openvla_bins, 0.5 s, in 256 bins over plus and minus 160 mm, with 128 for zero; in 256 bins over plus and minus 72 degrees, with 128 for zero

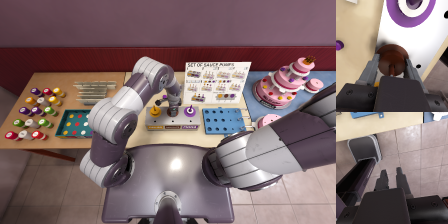R 413 147 559, 0 47 88, 100 -1 0, 21. L 29 -8 856, 0 47 88, 9 88 -47, 54. Base. Head 0 62. Camera 881, 0 -47 -88

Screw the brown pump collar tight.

128 128 128 128 128 128 56 128 128 129 128 174 214 120 128 128 128 128 128
